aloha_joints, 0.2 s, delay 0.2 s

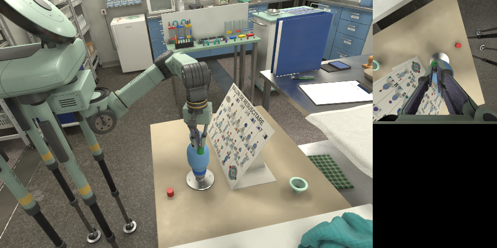R joints -23 112 72 104 64 100 28, 594 -251 260, 0 0 -100, -91 42 0, 9. Torso joints 601. Base. Camera 493 -862 767, 8 82 -57, 98 -16 -10
[-0.402, 1.958, 1.265, 1.810, 1.112, 1.754, 0.493, 0.07, 0.601, 0.000, 0.000, 0.000]

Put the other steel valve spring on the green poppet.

[-0.402, 1.959, 1.265, 1.810, 1.112, 1.754, 0.493, 0.22, 0.601, 0.000, 0.000, 0.000]
